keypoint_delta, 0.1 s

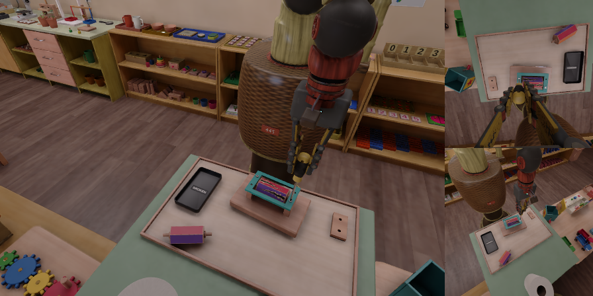R 174 379 390, -1 100 1, -89 -1 46, 24. Camera 1312, 0 65 76, 100 0 0

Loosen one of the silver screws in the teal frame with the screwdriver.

R500502500493499505507499495
